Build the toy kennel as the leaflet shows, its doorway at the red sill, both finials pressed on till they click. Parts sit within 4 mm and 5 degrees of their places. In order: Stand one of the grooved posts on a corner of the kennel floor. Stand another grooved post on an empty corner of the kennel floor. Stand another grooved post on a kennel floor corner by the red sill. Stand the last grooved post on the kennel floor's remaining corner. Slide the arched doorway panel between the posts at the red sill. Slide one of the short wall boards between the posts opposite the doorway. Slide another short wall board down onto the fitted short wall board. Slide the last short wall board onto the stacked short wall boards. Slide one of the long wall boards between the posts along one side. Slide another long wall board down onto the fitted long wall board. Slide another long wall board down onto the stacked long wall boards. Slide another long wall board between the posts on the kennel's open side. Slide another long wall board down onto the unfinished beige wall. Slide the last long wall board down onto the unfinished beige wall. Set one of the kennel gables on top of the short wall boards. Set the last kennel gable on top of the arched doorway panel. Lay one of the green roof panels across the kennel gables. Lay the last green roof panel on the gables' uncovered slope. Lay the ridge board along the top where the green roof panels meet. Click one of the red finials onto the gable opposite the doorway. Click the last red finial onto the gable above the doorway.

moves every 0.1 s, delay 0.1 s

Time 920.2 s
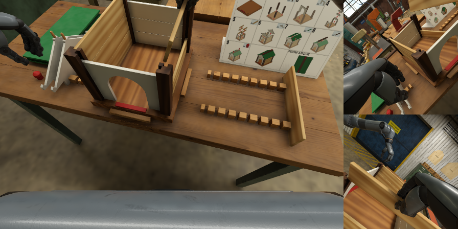C560 R508559369470595510407469517003t516535623i524555626m506555624r487554621e602548299 L404578340500600500458500409022t517473624i525434625m506434624r486434621e373567240 E500560

R500504499t508542477m500491496r501490495
R501504499500500501500 L501500500
R501504499
R501503499 L500499500
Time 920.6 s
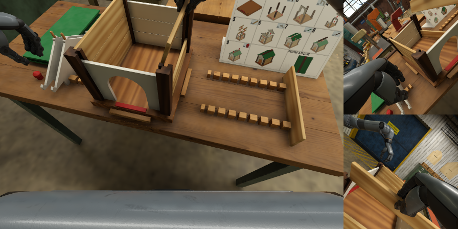C560 R508561368468594509407467518003t517535623i524555626m506555624r487553621e603549298 L405578340500600500458500409022t517473624i525434625m506434624r486434621e373567240 E500560

R501503499501499500500
R501503498500498500500
R501503498499498500500
R500503498498499500500
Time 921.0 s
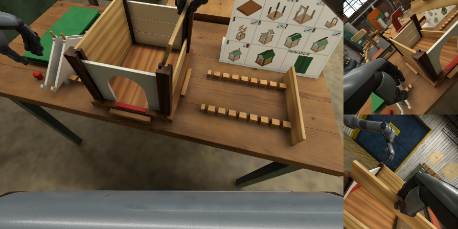C560 R509563368468594508407467516003t517535623i524555626m506554624r487553621e603550298 L404577340500600500458500409022t517473624i525434625m506434624r486434621e373567240 E500560

R500503499498500501500
R500503500498500501500
hold
R501501500499501500500
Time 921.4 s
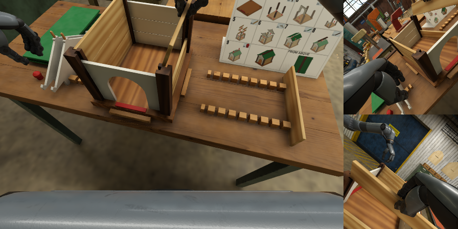C560 R509564368467594506407467517003t517535623i524555626m506555624r487553621e602551298 L404577340500600500458500409022t517473624i525434625m506434624r486434621e373567240 E500560

R502501500
R502501500500502499500
R501500500499502497500
R496501501498501492500
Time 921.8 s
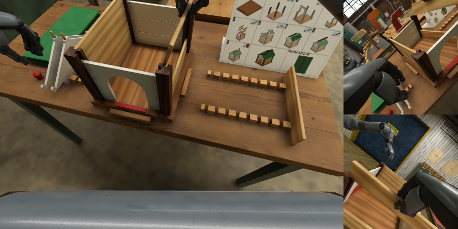C560 R509564368469595505407468519003t517535623i524555626m506555624r487553621e603550298 L404577340500600500458500409022t517473624i525434625m506434624r486434621e373567240 E500560

R492502503497500487500e484483514
R489504504497500485500e480482516
R490506503497500487500e482486513
R494505502498500492500e489493507
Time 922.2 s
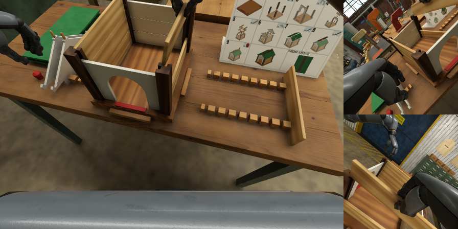C560 R506564369487599501403487520004t517535623i524555626m506555624r487553621e596543304 L405577340500600500458500409022t517473624i525434625m506434624r486434621e373567240 E500560

hold
R501500500
hold
hold
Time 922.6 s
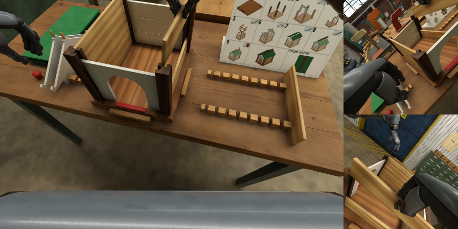C560 R506565369489599500403490520004t517535623i524555626m506554624r487553621e594543305 L404577340500600500458500409022t517473624i525434625m506434624r486434621e373567240 E500560

hold
Rt506542477m500492496r501492496
R499500499
hold
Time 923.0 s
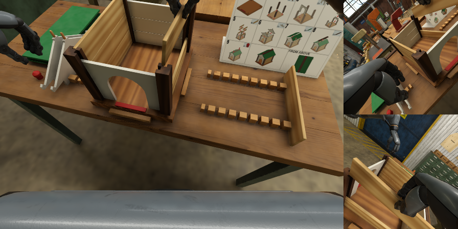C560 R505565369489599500403490520004t517535623i524555626m506555624r487553621e594543304 L404577340500600500458500409022t517473624i525434625m506434624r486434621e373567240 E500560

hold
hold
R500494500
R500489499
R500486499
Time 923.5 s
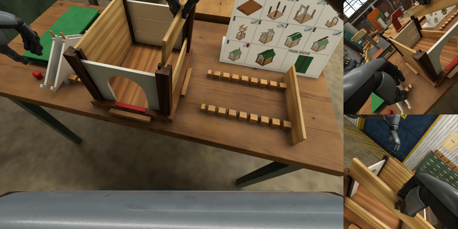C560 R505564369489599500403490520004t517535623i524555626m506555624r487553621e594542305 L404577340500600500458500409022t517473624i525434625m506434624r486434621e373567240 E500560

R500485499
R500486499501500501500
R501489500501500502500
R502494500502500503500
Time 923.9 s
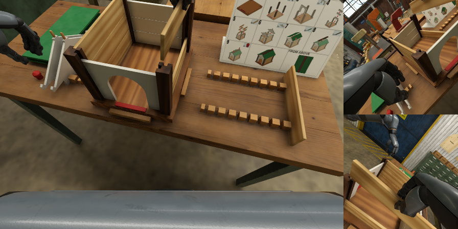C560 R505558368488599501403489520004t517535623i524555626m506554624r487553621e594540305 L404577340500600500458500409022t517473624i525434625m506434624r486434621e373567240 E500560

R503498499503500503500
R503500498504500503500
R503500498504500504500
R503501498503500504500
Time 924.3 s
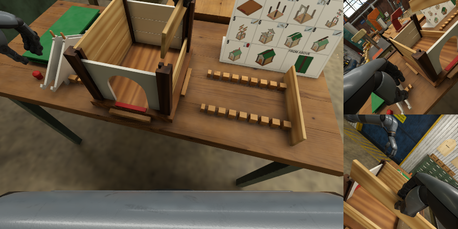C560 R506557368484599506403483519004t517535623i524555626m506554624r487553621e597542303 L404577340500600500458500409022t517473624i525434625m506434624r486434621e373567240 E500560

R503501499503500504500
R502501499504499504500
R502501499504500504500
R503500498504500504500
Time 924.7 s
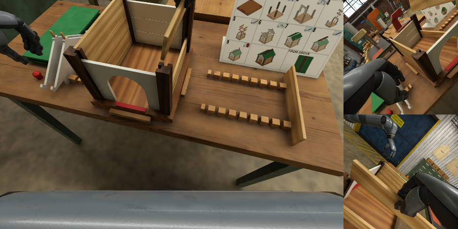C560 R507558368478597511404476518004t517535623i524555626m506554624r487553621e600544300 L404577340500600500458500409022t517473624i525434625m506434624r486434621e373567240 E500560

R503500498504500504500
R502501499503500504500
R502501499503500503500
R501500499502499502500
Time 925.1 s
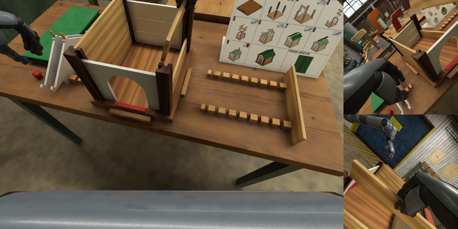C560 R508558368472595516406470516004t517535623i524555626m506554624r487553621e603547297 L404577340500600500458500409022t517473624i525434625m506434624r486434621e373567240 E500560

hold
hold
hold
R500501501499500500500
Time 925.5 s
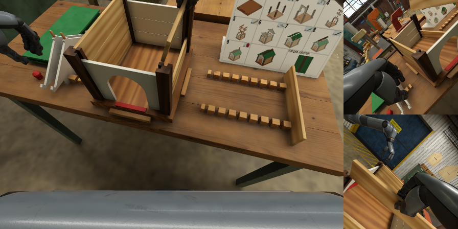C560 R508558368471594517406469515004t517535623i524555626m506554624r487553621e604547297 L404577340500600500458500409022t517473624i525434625m506434624r486434621e373567240 E500560

R500502502498499500500
R500502502498499501500
R500502501498499501500
R501503501498499500500
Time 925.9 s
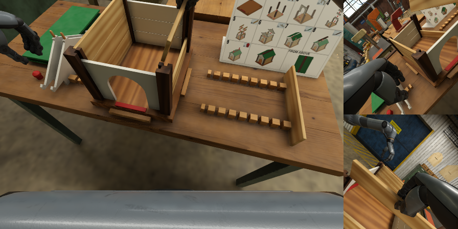C560 R508559368470594514406468515004t517535623i524555626m506554624r487553621e603548298 L404577340500600500458500409022t517473624i525434625m506434624r486434621e373567240 E500560

R501503501
R500504501
R500504500
R500504499501499500500
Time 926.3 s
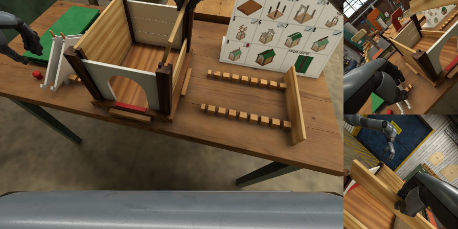C560 R508561369470595513406469515004t517535623i524555626m506554624r487553621e602549298 L404577340500600500458500409022t517473624i525434625m506434624r486434621e373567240 E500560

R501503498501498500500
R502502498500498500500
R501502498499498500500
R500503498498499501500
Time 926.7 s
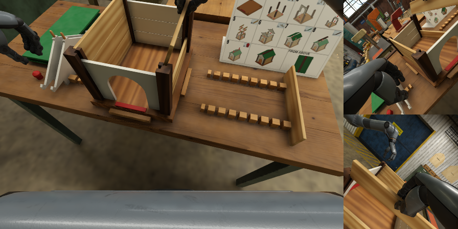C560 R508562368470595512406469512004t517535623i524555626m506554624r487552620e602550298 L404577340500600500458500409022t517473624i525434625m506434624r486434621e373567240 E500560

R499503499497500501500
R500502500
R501502500499500500500
R502501500499501500500e501498499
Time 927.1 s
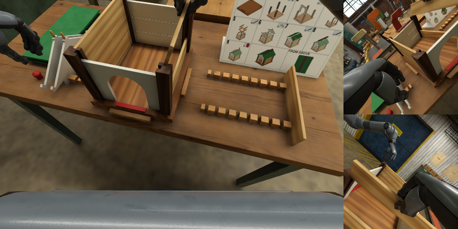C560 R508564368469595509406468513004t517535623i524555626m506554624r487552620e602550298 L404577340500600500458500409022t517473624i525434625m506434624r486434621e373567240 E500560

R502501499e502497498
R502501499499502499500e502496499
R500500500499502498500
R496499502498501493500
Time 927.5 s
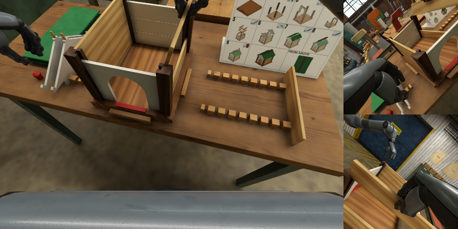C560 R509563368471595508406470516004t517535623i524555626m506554624r487552620e602548298 L404576340500600500458500409022t517473624i525434625m506434624r486434621e373566241 E500560

R492500504497500487500
R489502503497499485500
R490503502497500487500
R494502501498500492500
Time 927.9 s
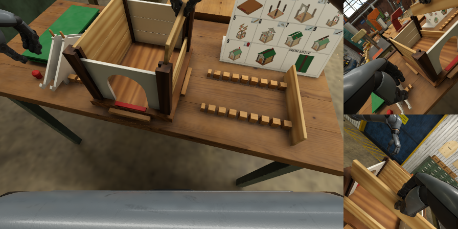C560 R506564369489599503402489517004t517535623i524555626m506554624r487552620e595543304 L405576340500600500458500409022t517473624i525434625m506434624r486434621e373566241 E500560

R499501500 L501500500
hold
hold
R500499500t505541477r500493497
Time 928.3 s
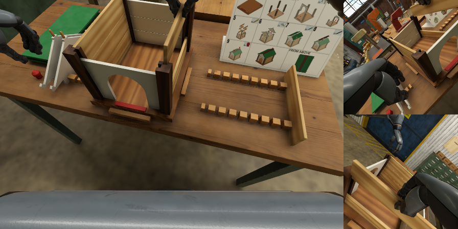C560 R505565369492600503402491516004t517535623i524555626m506554624r487552620e593542305 L404576340500600500458500409022t517473624i525434625m506434624r486434621e373566241 E500560

hold
R499500500500500499500
R499502500499500497500
R498505501499500496500
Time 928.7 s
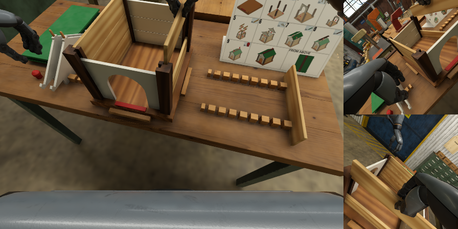C560 R505565369494600502402493517004t516535623i524555626m506554624r487553621e593542305 L404576340500600500458500409022t517473624i525434625m506434624r486434621e373566241 E500560

R498509501499500496500
R499515500
R500524500
R500531500
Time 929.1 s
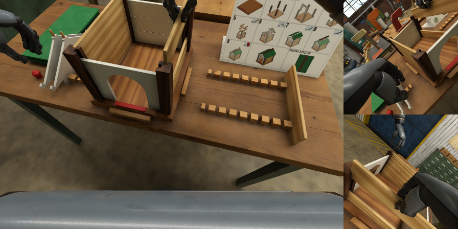C560 R505572369497600501401497517004t516535623i524555626m506554624r487553621e592544306 L405576341500600500458500409022t517473624i525434625m506434624r486434621e373566241 E500560

R500534500
R500535500
R500535499e504512497
R500531499
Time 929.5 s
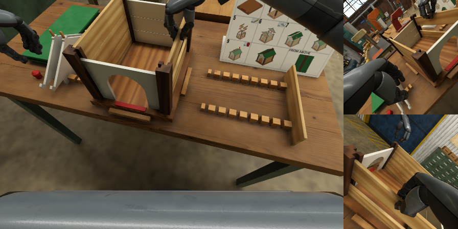C560 R505587369497600501401497516004t516535623i524555626m506554624r487553621e593550305 L405576340500600500458500409022t517473624i525434625m506434624r486434621e373566241 E500560

R501524500
R500518500
R500513500
R500508499
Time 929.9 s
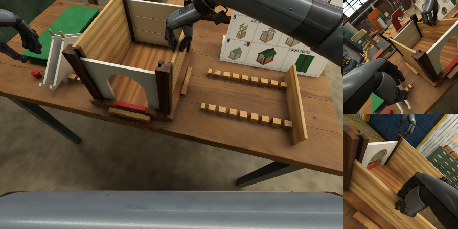C560 R505595369497600501401497516004t516535623i524555626m506554624r487553621e593554305 L405576340500600500458500409022t517473624i525434625m506434624r486434621e373566241 E500560

hold
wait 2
R500501500t502523492i499485494m500496498r500496498
Rt500499500i500499500m500499500r500499500
Ri500501500m500501500r500501500
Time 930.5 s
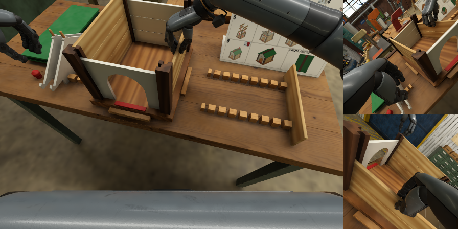C560 R505596369497600502401497516005t517533624i524555626m506555624r487553621e593554305 L405576341500600500458500409022t517473624i525434625m506434624r486434621e373566241 E500560

Rt500499500i500502500m500502500r500502500
Rt500500499i500502500m500503500r500503500
Rt500499500i500502500m500503500r500503500
Rt500493500i501510499m500508500r499510500
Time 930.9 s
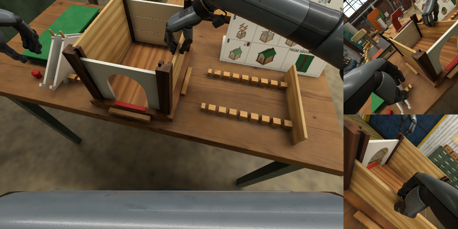C560 R505596369497600501401497516010t516531623i524558626m506558624r487556621e593554305 L405576340500600500458500409022t517473624i525434625m506434624r486434621e373566241 E500560

Rm500508500r499510500
Rt500497500i501507499
Ri500502500m500503500
hold
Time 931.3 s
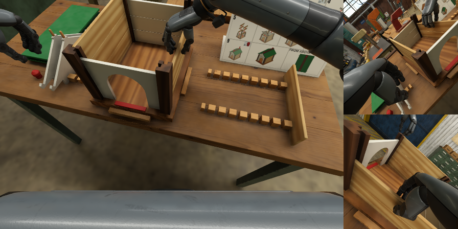C560 R505596369497600501401497516023t517527624i525567625m506566624r486566621e593554305 L405576340500600500458500409022t517473624i525434625m506434624r486434621e373566241 E500560

Rt500501500r500501500
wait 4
R501500500
hold
hold
hold
R501487500e500491500 Le501497499
R501474500e500485501
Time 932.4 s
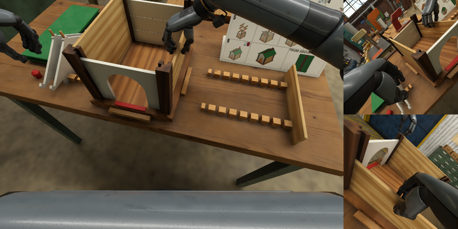C560 R505595369497600501401497516023t517527624i525567625m506566624r486566621e594554304 L404577340500600500458500409022t517473624i525434625m506434624r486434621e373567241 E500560

R502461499
R506457496
R521464493500501500500
R539480488499501499500
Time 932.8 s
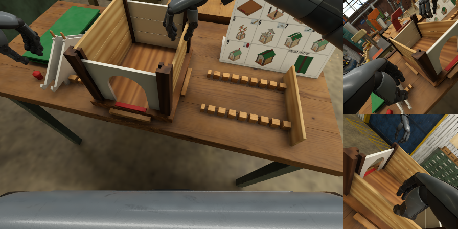C560 R509580368497600502402497517023t517527624i525567625m506566624r486567621e597547303 L405577340500600500458500409022t517473624i525434625m506434624r486434621e374567240 E500560

R550492484499501499500e533492472
R553498483
R552500483499501500500
R550501483499501500500
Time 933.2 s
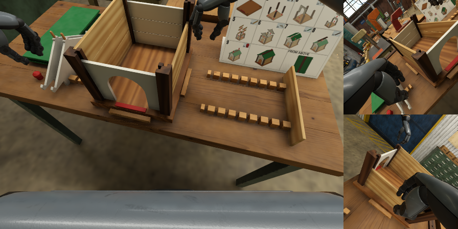C560 R531578361498600501402498519023t517527624i525567625m506566624r486567621e610545290 L404577341500600500458500409022t517473624i525434625m506434624r486434621e373567241 E500560

R550501484499501499500
R551501484499501499500e521489465 L499500499
R552500483e518484464
R552500483499501500500
